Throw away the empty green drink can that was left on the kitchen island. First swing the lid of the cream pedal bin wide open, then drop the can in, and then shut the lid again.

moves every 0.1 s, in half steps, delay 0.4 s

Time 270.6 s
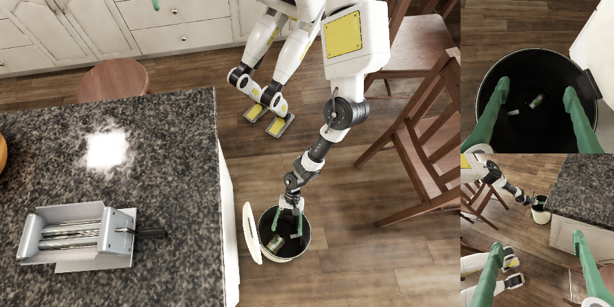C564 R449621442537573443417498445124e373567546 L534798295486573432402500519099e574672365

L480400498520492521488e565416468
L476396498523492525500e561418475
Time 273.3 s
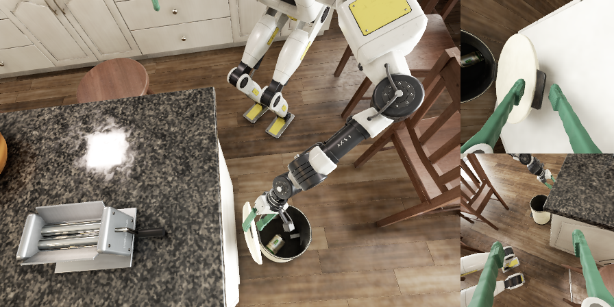C564 R449621442537573443417498445124e373566546 L496740290454582466416447486045e589637348

L552502509499500502500
L567506511498500503500
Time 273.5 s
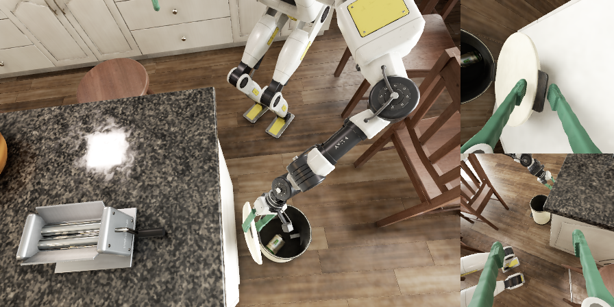C564 R449621442537573443417498445124e373566546 L496741290453582466417446486039e589638348

L581512512498500503500e562482517
L590520515497498505500
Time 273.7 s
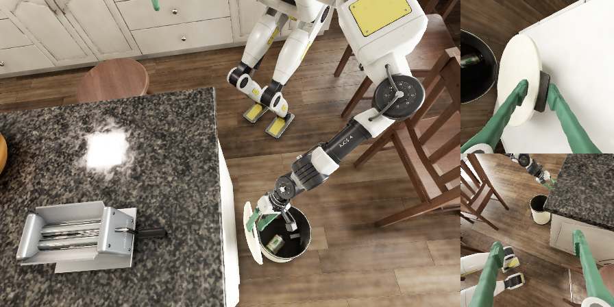C564 R449621442537573443417498445124e373567546 L500741290453581465417446485033e592638349

L595530516497498505500
L595538516497498505515
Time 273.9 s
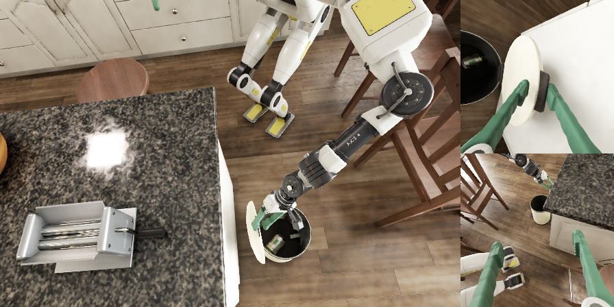C564 R449621442537573443417498445124e373567546 L503741291453581465417445486030e597637350

L587548513497498505500
L583558513497498505536
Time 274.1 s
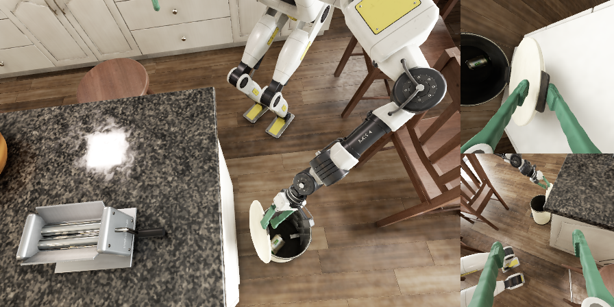C564 R449621442537573443417498445124e373567546 L514742292452580464418444486030e604635352

L574568512496498507500
L566578510494498506539
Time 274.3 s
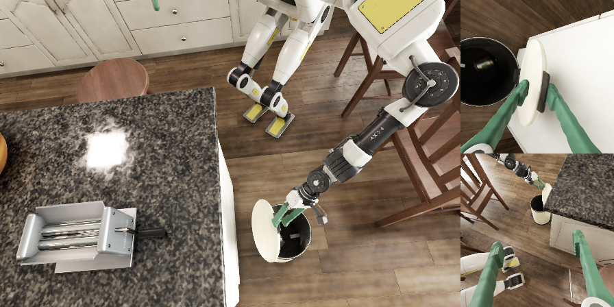C564 R449621442537573443417498445124e373567546 L524745294451578462419443486030e611634355

L553584508494498506500
L544590507497498505518
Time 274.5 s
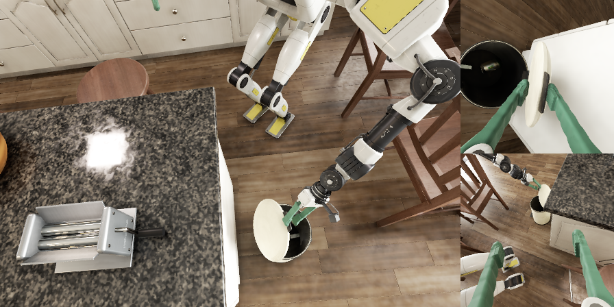C564 R449621442537573443417498445124e373567546 L534751296449577461421441486034e616635358

L535594507497496505500
L528590504495496504500e452590528
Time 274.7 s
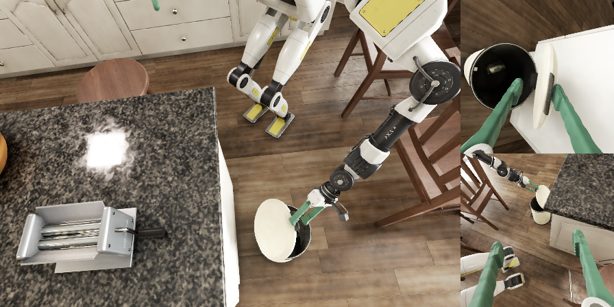C564 R449621442537573443417498445124e373567546 L543758297448575460422439486060e617638360

L519580504496496502500
L509564501496498502500
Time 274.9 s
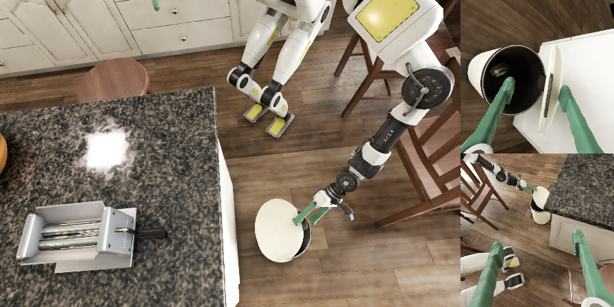C564 R449621442537573443417498445124e373567546 L549767298446573458424437487085e616645362

L506548501
L503534499497496501500
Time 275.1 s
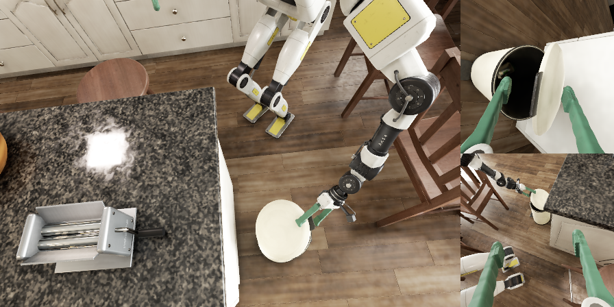C564 R449621442537573443417498445124e373567546 L553778299445572457425435487093e612654365

L499524497
L498516499
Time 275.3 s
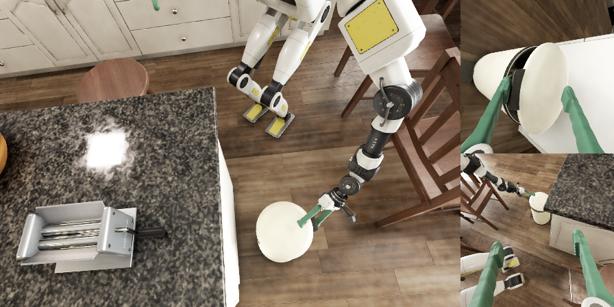C564 R449621442537573442417498445124e373566546 L555785299445571456426434487093e606664368

L497510498
L498508499
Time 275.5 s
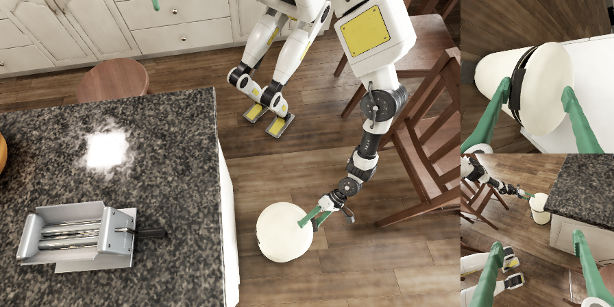C564 R449621442537573443417498445124e373567546 L557792300444570456427433488093e602671372

L498506499
L498506499499500502500
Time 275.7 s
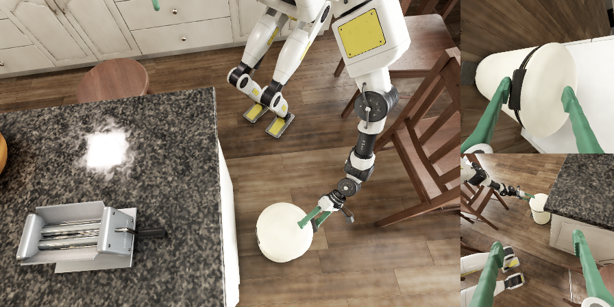C564 R449621442537573443417498445124e373567546 L557795300444569455427433487093e599675375

L498506499
L497506498
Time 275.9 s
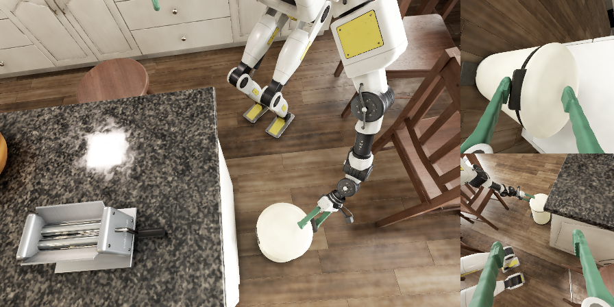C564 R449621442537573443417498445124e373566546 L557796300444569454427433487093e597677376

L498506499
L500506500
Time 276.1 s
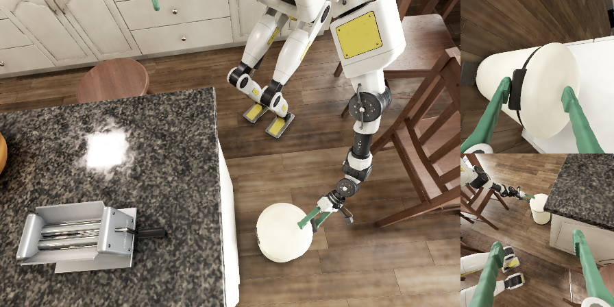C564 R449621442537573443417498445124e373566546 L557797300445569454427433487093e596678377

L502506501
L502506501
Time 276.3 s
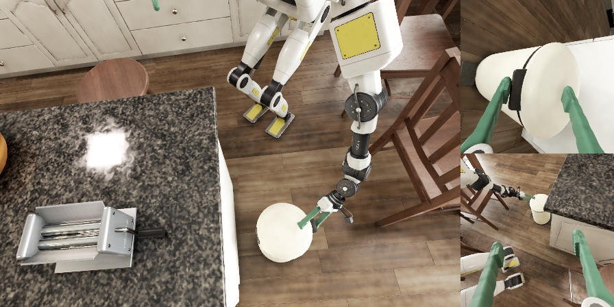C564 R449621442537573443417498445124e373567546 L557798300444569454427432488093e594680378

hold
hold
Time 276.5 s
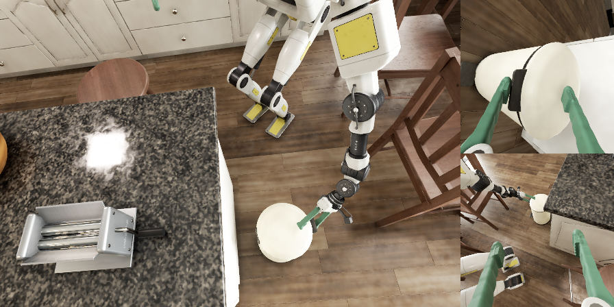C564 R449621442537573443417498445124e373567546 L556798299444569454427432488093e593682379

hold
L509490501
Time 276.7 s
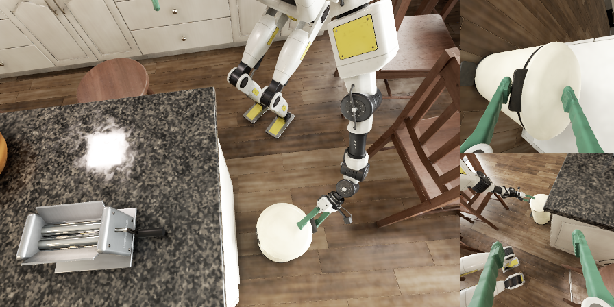C564 R449621442537573443417498445124e373567546 L556799300444569454427432488093e592683380

L520476502500500500503
L529460503
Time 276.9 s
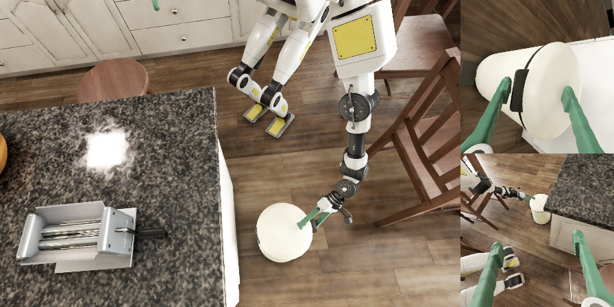C564 R449621442537573443417498445124e373567546 L557799300444569454427432488093e591684381

L527450506501500498512e565422452
L517438503502502497500e556408447
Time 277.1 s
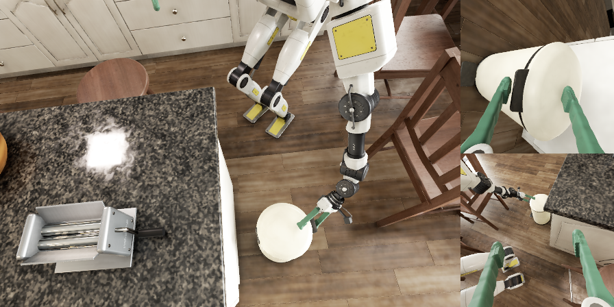C564 R449621442537573443417498445124e373567546 L557799300444569454427432488093e591684381

L502428501505504496500e550404450
L490422497505504496509e545402459
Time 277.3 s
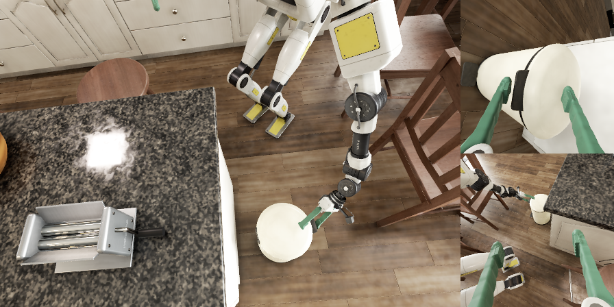C564 R449621442537573443417498445124e373567546 L559797300444569454427433488093e597679378

L483412497505504496500e544400468
L480404498506504494509
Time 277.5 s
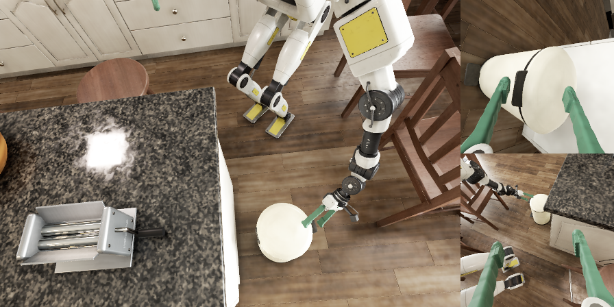C564 R449621442537573443417498445124e373567546 L562792300445569453427433487102e604670372

L481408496506504494500
L483422497505504496503
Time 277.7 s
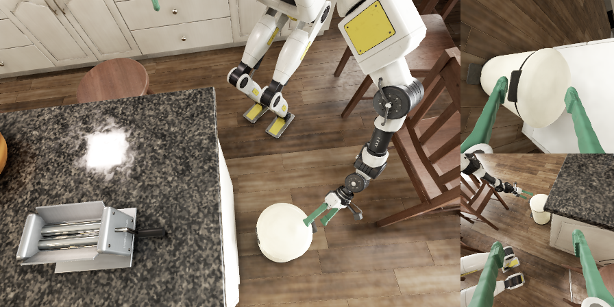C564 R449621442537573443417498445124e373567546 L562786301446570454426434487105e610659367

L488444497504504498500
L490464497
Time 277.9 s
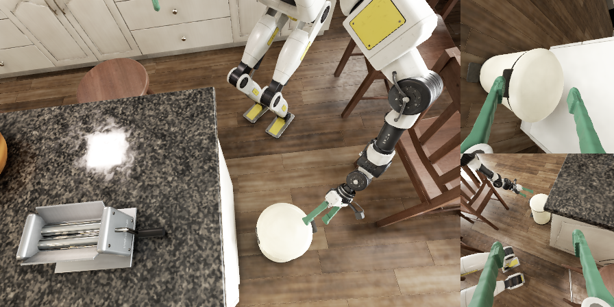C564 R449621442537573443417498445124e373567546 L561774300447572456424436487114e615649363

L494482499503502499500
L498494499
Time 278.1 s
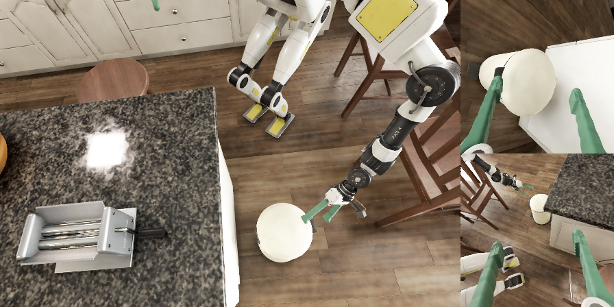C564 R449621442537573443417498445124e373567546 L559764300448575458422439486121e620639362

hold
hold
